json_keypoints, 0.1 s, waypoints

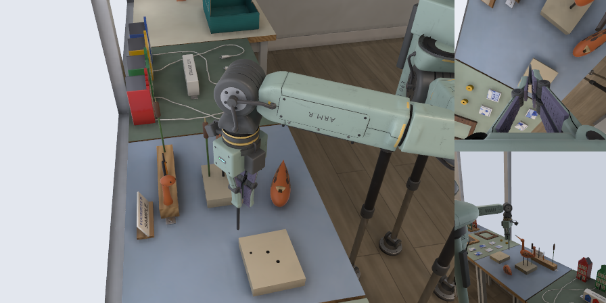R 733 -61 943, 1 -1 -100, -99 -10 0, 5. Camera 1057 380 1522, -43 -63 -65, -81 58 -3
{"arm": {"points": [732.4, -59.9, 1063.4, 745.7, -59.5, 943.5, 720.4, -62.1, 943.3]}}

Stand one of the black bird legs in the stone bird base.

{"arm": {"points": [699.3, -12.0, 1029.4, 709.0, -10.9, 909.4, 689.1, -13.2, 909.4]}}
